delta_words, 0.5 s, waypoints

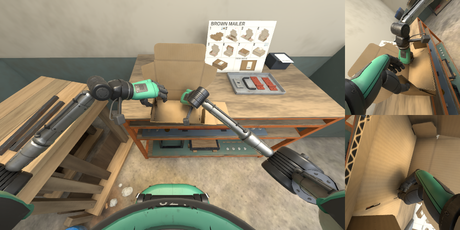R 115 478 423, 54 75 37, -75 23 62, 0, tips 13 34 124, 20 47 123, 5 50 123, -12 50 120, -28 51 109. L -65 364 336, 19 91 36, -91 30 -27, 46, tips 14 -16 125, 21 -77 125, 4 -76 126, -13 -77 122, -27 -79 109. Base. Head 0 46. Camera 495, 0 81 59, 100 0 0

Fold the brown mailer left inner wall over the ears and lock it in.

R right 4 down 16 near 1 tipnear 1t504519493i501497498m499500500r500500500l500500500 L left 84 down 14 near 17 tipnear 2 tipright 14 close 4t503496499i500500500m500500500r500500500l500500500 B500500500 E501500
